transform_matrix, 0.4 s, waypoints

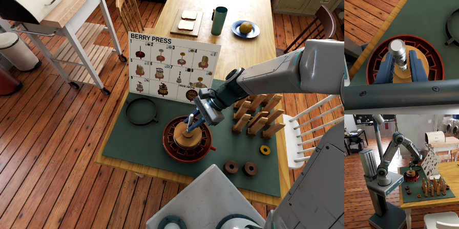R 178 374 208, -65 17 -74, 26 97 0, 23. Base. Head 52 61. Camera -36 202 763, 30 38 -87, 79 -61 0
matrix: -0.715 0.259 -0.649 0.178 0.192 0.966 0.173 0.374 0.672 -0.001 -0.741 0.208; gripper: 0.023
base: 0.000 0.000 0.000
head: 0.911 1.062

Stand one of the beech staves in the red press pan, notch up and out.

matrix: -0.726 0.259 -0.637 0.188 0.200 0.966 0.165 0.370 0.658 -0.008 -0.753 0.343
